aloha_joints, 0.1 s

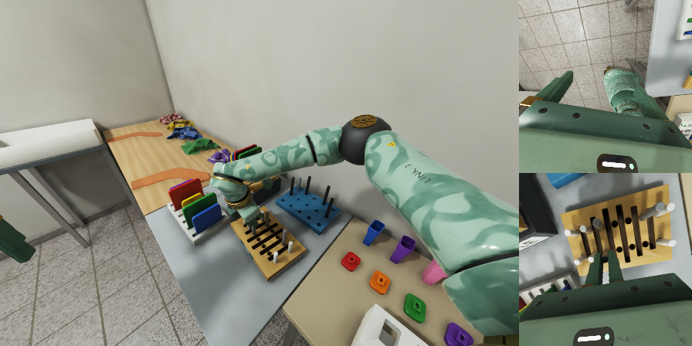R joints 110 21 -115 94 -123 100 -61, 520 -150 88, 6 -29 -95, -98 -21 0, 11. L joints 135 60 -107 111 151 -119 90, 447 301 283, -1 0 -100, 0 -100 0, 110. Torso joints 258. Base. Head -22 35. Camera 179 -33 530, 76 -31 -58, -38 -93 0
[2.360, 1.048, -1.868, 1.932, 2.631, -2.083, 1.567, 1.00, 1.916, 0.374, -2.001, 1.643, -2.148, 1.746, -1.066, 0.10, 0.258, 0.000, 0.000, 0.000, -0.389, 0.615]

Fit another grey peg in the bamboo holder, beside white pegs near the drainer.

[2.361, 1.044, -1.868, 1.927, 2.634, -2.085, 1.567, 1.00, 1.906, 0.377, -2.003, 1.639, -2.147, 1.736, -1.068, 0.00, 0.257, 0.000, 0.000, 0.000, -0.391, 0.615]
